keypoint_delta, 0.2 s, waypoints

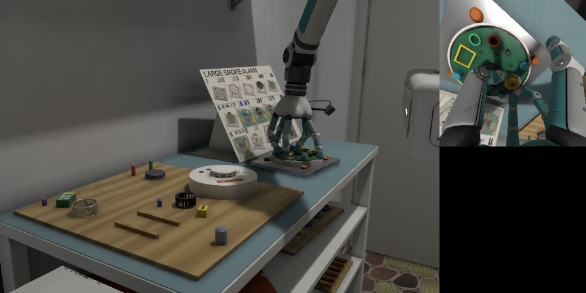R 194 270 1095, -8 100 -6, -85 -10 -51, 38, tips 0 -28 146, 89 -29 145, 15 21 146, -15 22 146, -97 -32 142. Base. Camera 326, 0 23 97, 100 0 0

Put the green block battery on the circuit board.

R482480489506500502497500499t500500501i513496492m500501499r499500500l489496491 B500500500
